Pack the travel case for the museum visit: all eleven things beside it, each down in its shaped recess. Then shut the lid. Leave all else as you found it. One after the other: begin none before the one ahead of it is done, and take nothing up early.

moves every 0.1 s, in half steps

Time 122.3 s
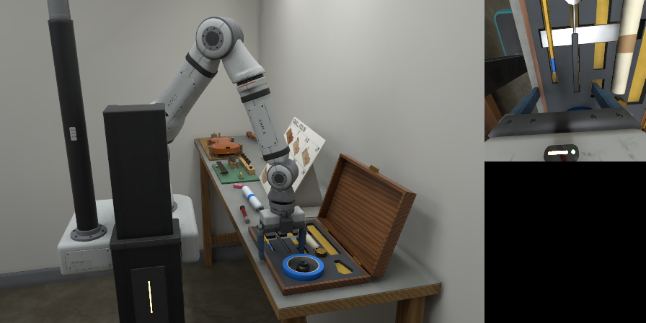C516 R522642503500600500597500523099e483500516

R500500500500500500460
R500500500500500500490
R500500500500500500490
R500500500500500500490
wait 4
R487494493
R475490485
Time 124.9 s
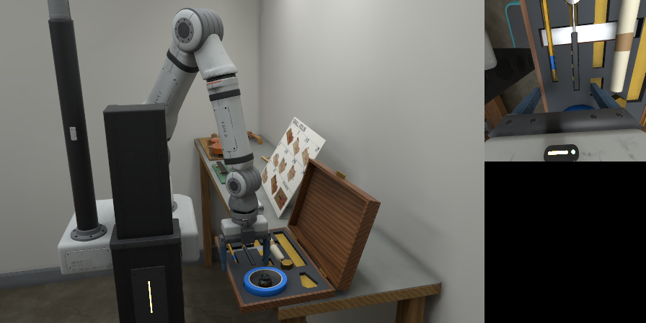C516 R497642488501600500597499524099e471496506

R496504497500500502500
hold
hold
hold
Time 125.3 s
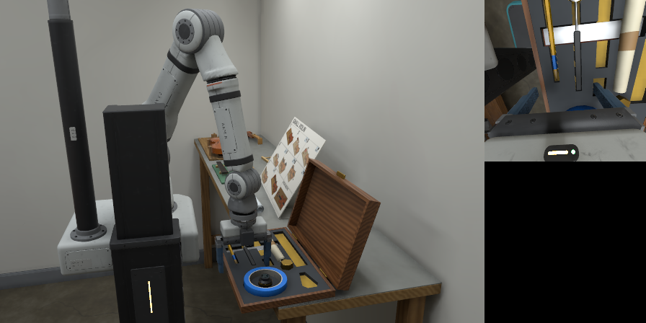C516 R496643488500600500597500524110e471496505

hold
R504474503
R507446506500500500460
R521424517500496500460
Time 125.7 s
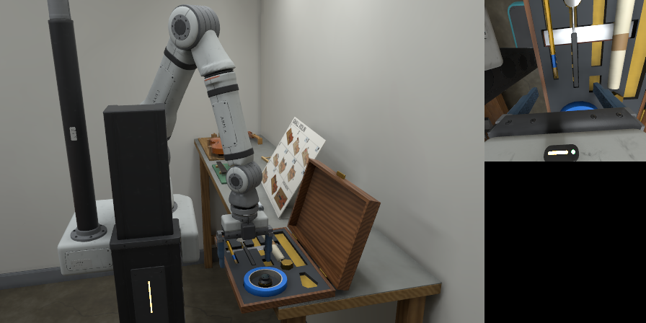C516 R497637488500600500597500524110e467493509

R535414528500490500460
R546412536500488500460
R551414541500488498463
R555418542502488498500
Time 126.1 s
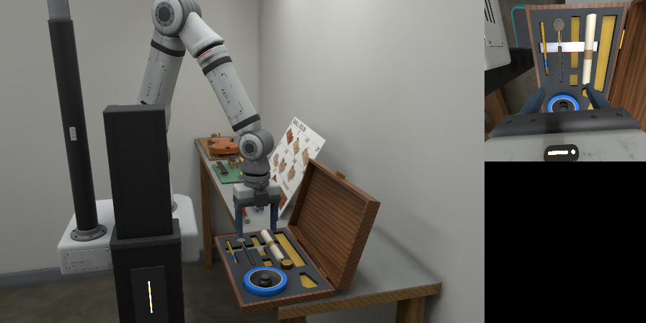C516 R506618495501600499595500531076e456486522

R556422544502488500500
R556424546502486500500
R558424547502486498500
R560426547500488498500
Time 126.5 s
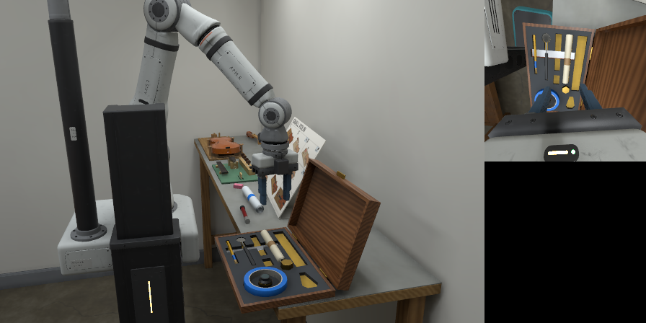C516 R519601505501600500591499541057e450483528

R561428549500488500500
R563430552502488500500
R565434552502488498500
R567442553502488498500
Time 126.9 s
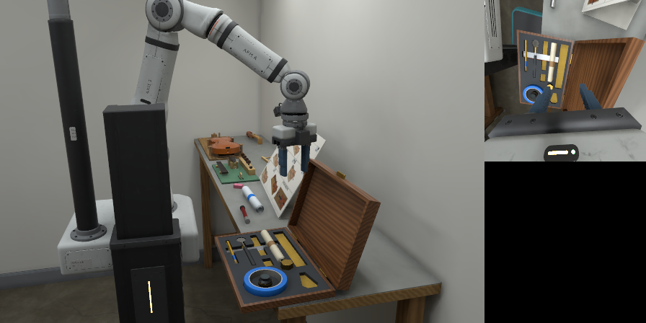C516 R532585516501600500587499549057e451483532

R570450557500488500500
R577464563500490502500
R580480566500490502500
R580496566500490502500
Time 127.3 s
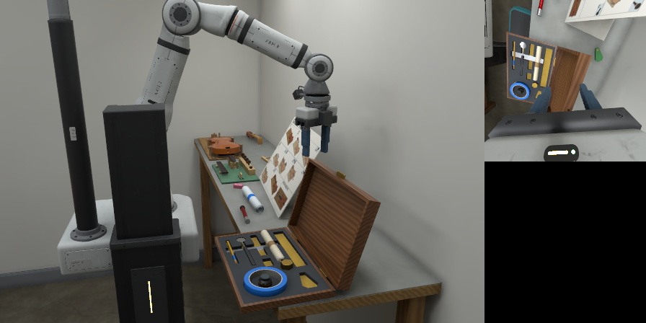C516 R549577529500600499583500556057e462487534

R580508567500490502500
R578524565502492502500
R575540560502492500500
R561562549
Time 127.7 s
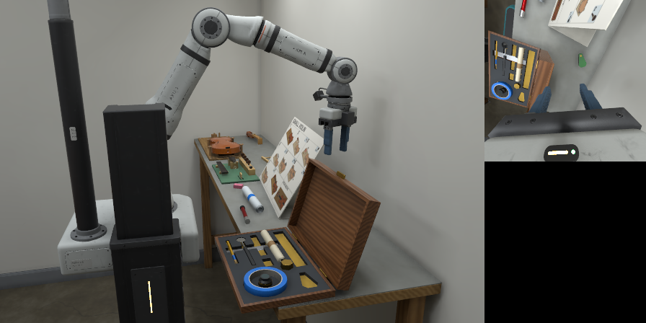C516 R566582543498600499579502561057e479495539

R545582540500496498500
R531596529
R523602519500498498500
R515602515500498498500
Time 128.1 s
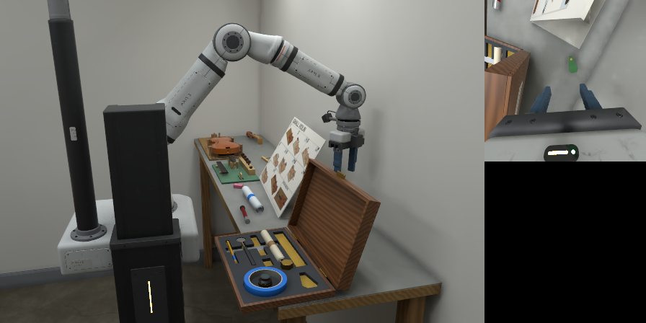C516 R574601550499600499578501563057e491504542

R513602515500498498500
R513598515
R512590513
R510568510500498498500
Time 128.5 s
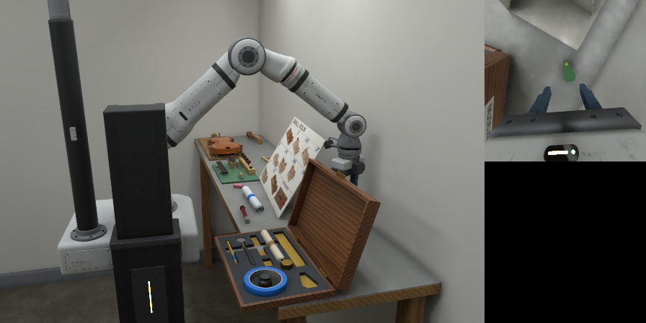C516 R577620552499600499577501564057e500513545

R506546509
R503522505
hold
R500498500
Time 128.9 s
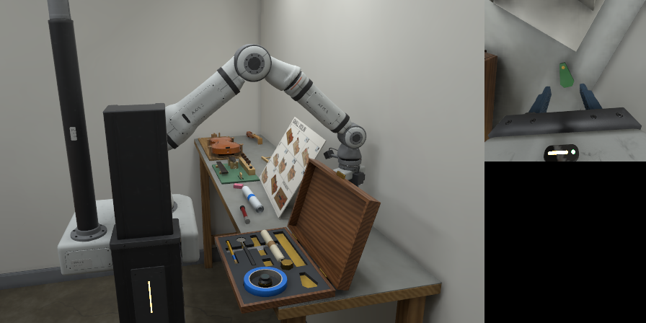C516 R578629554500600500576500564057e503517546

hold
hold
hold
R502516502500510500500
R505534503500516500500
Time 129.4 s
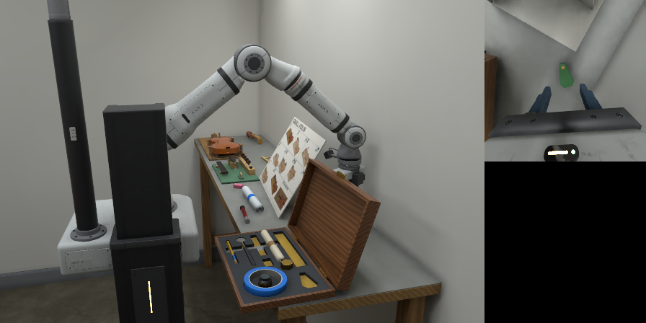C516 R578630554500600500578500562057e504517546

R505550503500512500500
R502554500
R500544500
R500530500
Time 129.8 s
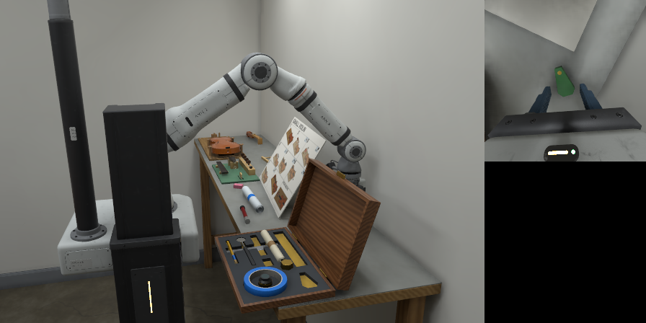C516 R579641554500600500582500558057e508523546

R500516500
hold
hold
R500498500500500500460
R500500500500500500460
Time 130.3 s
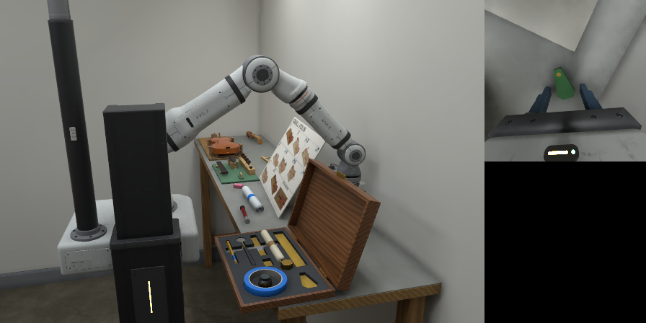C516 R579643554500600500582500558057e509524546

R500500500500500500460
R500500500500500500460
R500500500500500500460
hold
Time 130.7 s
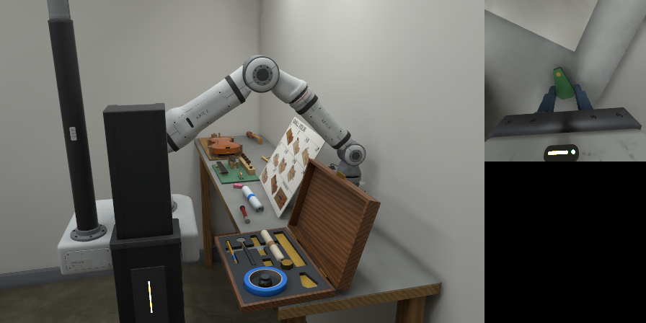C516 R579643554500600500582500558036e509524546

hold
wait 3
R498472500
R496442497
R492418488502502500500
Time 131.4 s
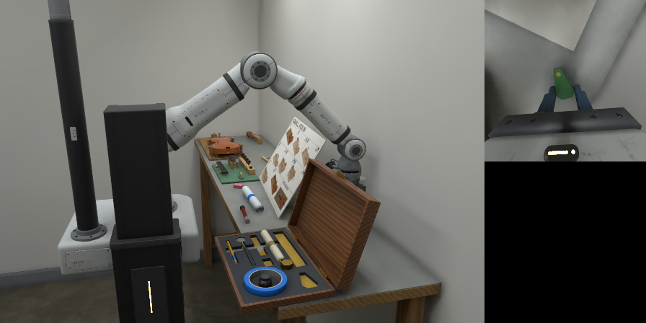C516 R579637554500600500582500558036e506521546

R490408482502504500500
R490400478
R493394476500504502500
R493394472502506502500
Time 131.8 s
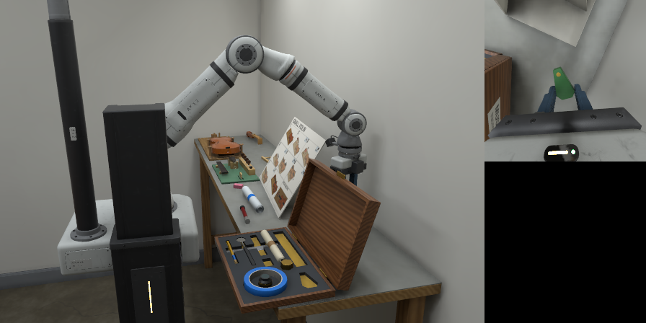C516 R576615550500600501583500556036e497510543

R494396470502506500500
R490396467502506500500
R487398465502506500500
R480404457500506500500
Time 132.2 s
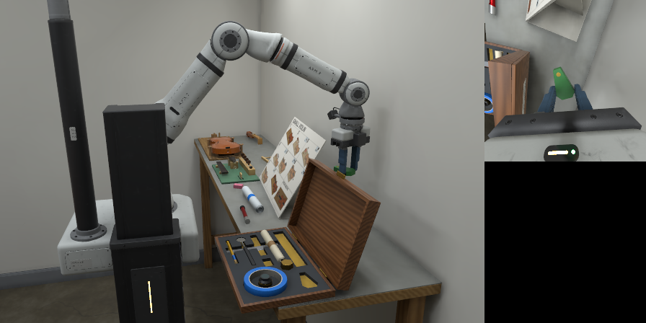C516 R574593542500600502586499552036e488501538

R470412447500508500500
R456428438500508500500
R443446429500510500500
R436464424498510498500
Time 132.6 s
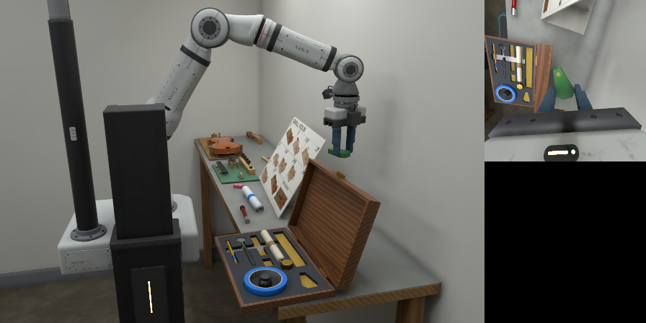C516 R565577529501600502589498546036e475493533

R431478420496512497500
R431494416496512497500
R433510417498514500500
R441532419498514500500
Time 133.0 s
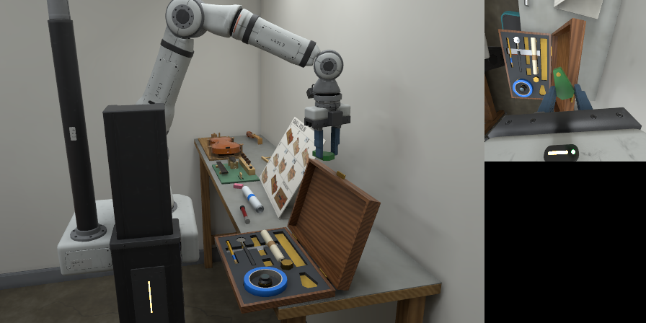C516 R550575512503600501593497537036e462487529

R451552422498514500500
R462570429500514502500
R473580433500514502500
R481586435500516502500
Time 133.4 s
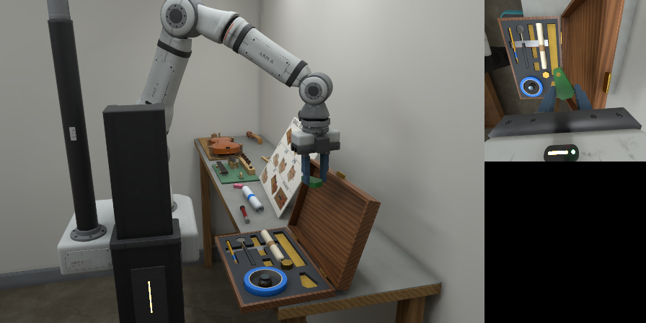C516 R541590496503600501596497528036e462488523

R484588438500516502500
R488590440498514500500
R489590443498514500500
R489590445500516500500
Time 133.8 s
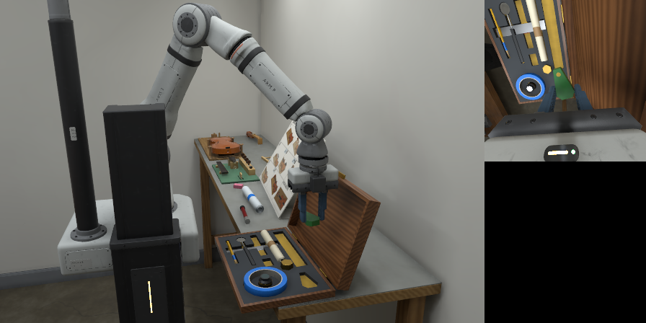C516 R538607484502600500598498518036e471494514

R491592445500516500500
R492588447500514502500
R493580454500514502500
R495562466500512500500
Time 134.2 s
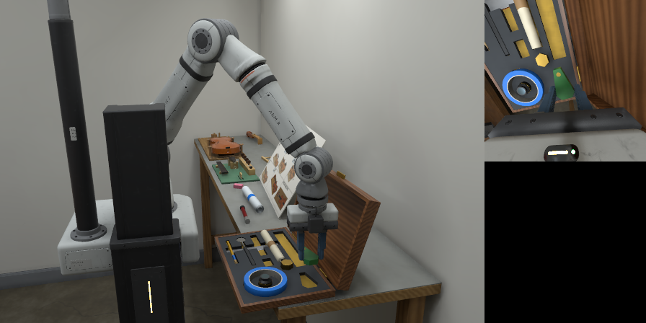C516 R536629471501600501600499505036e481503504

R495542476498508500500
R496520489
hold
hold
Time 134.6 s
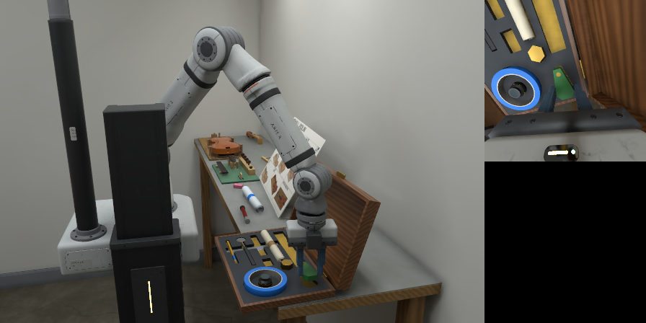C516 R535634468501600500600499502036e483506501

hold
hold
R500508498
R499518496
R499520496
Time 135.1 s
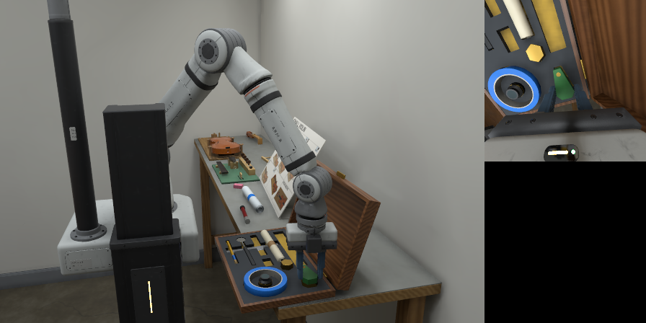C516 R535636467501600500600499502036e484507500

R500516498
R500514500
R500512500
hold
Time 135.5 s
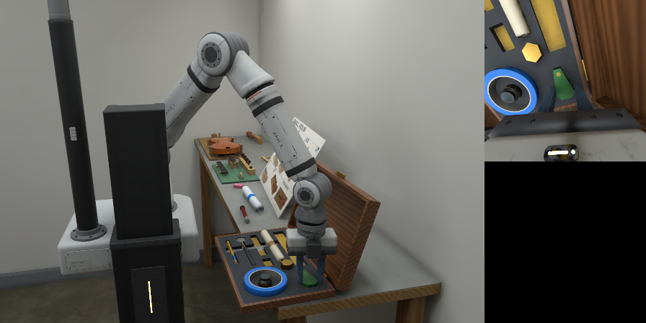C516 R535640467501600500600499502036e486509499

hold
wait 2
R500500500502500500510
R500500500502500500506
R500500500500500500500
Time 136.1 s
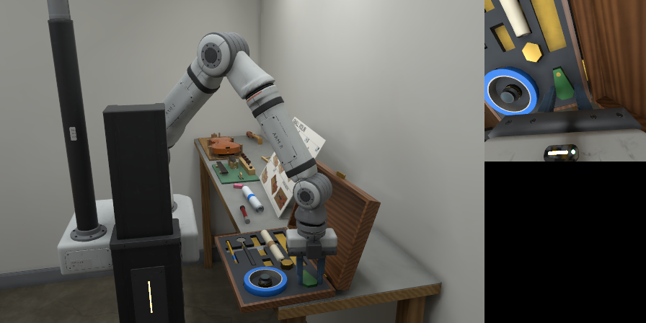C516 R535640467501600501600499502037e486509498

hold
hold
hold
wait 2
R500474502
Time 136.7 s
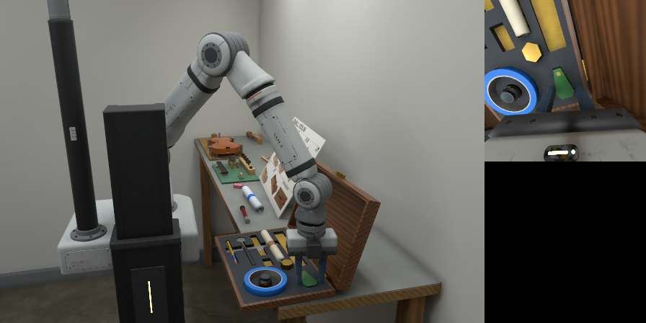C516 R535640467501600501600499502042e486509498

R498444502500500500540
R488422508500498500540
R472416515500496500540
R445440528500492500540
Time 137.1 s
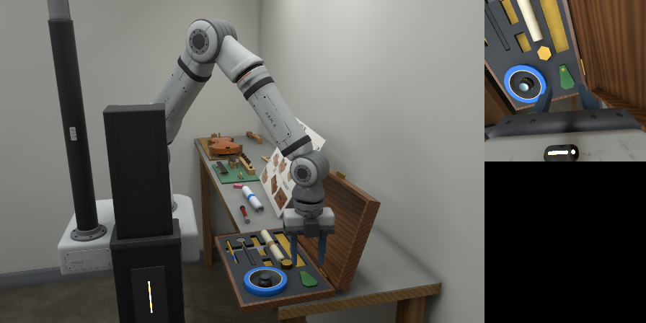C516 R533625469501600500600499503056e477500504

R420472541500486500540
R409492547500484502540
R408496549500484502536
R408498549500484502500
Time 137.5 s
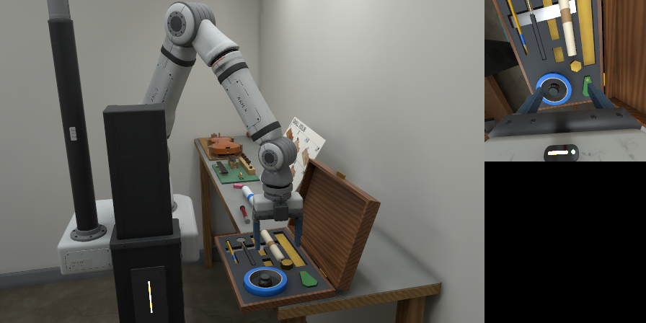C516 R517621477501600500599499513087e464491511

R409504547500484502500
R423526539500488502500
R445548530502492502500
R472552517
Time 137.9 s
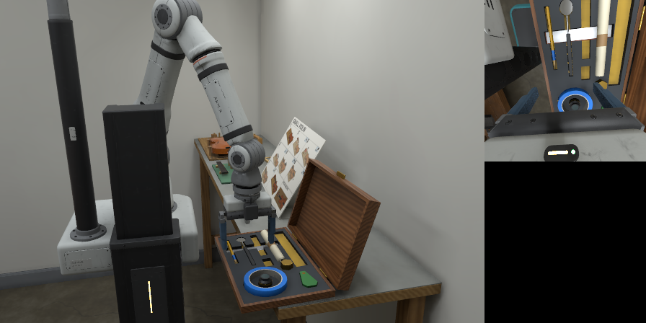C516 R499625487501600500597500523110e459488514

R489542506500498500500
R498522502
R500506500
hold
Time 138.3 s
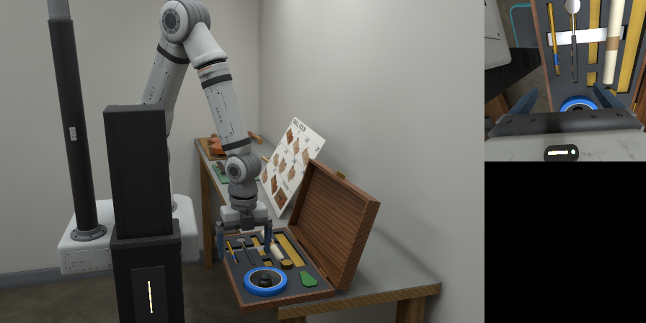C516 R497633488500600500597500524110e463491511

R500500500
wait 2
R500518502
R501534504
R502538502
